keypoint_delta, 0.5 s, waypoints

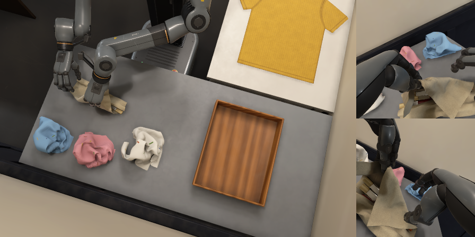R -440 1060 373, 10 86 -50, -26 -46 -85, 57, tips 17 10 123, 27 84 124, 6 84 124, -16 84 121. L -349 1032 302, -27 96 7, 29 1 96, 0, tips 16 -40 125, 24 -54 126, 6 -52 127, -13 -47 121. Base. Camera 1165, 0 98 20, 100 0 0

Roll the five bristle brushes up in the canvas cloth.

R500500500501502504499498496t500500500i500500500r500500500 L500523496t502479492i499513495m500509496r500499500 B500500500
